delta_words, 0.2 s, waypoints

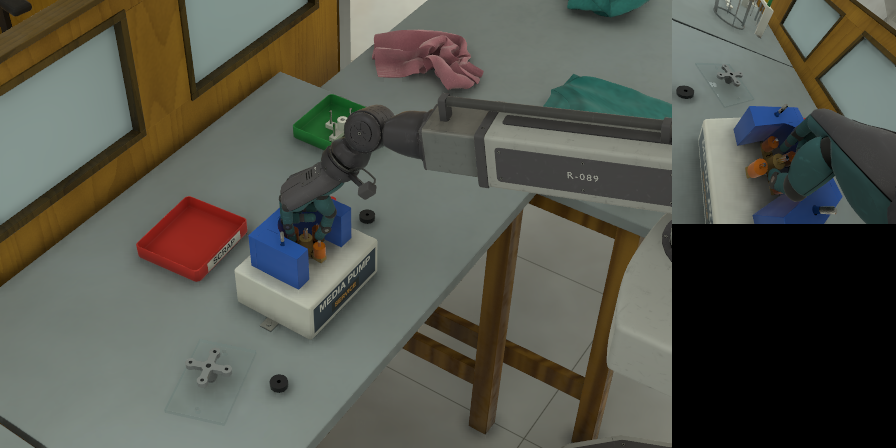R -73 1211 1304, 0 100 0, -100 0 -9, 13, tips 15 25 122, 16 70 123, 6 36 87, -8 31 78, -18 32 71. Base. Camera 1337, -1 67 74, 100 2 0

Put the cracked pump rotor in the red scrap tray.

R down 7 cw 1 close 8t500506500i500494500m499500500r500500499l500501501 B500501500
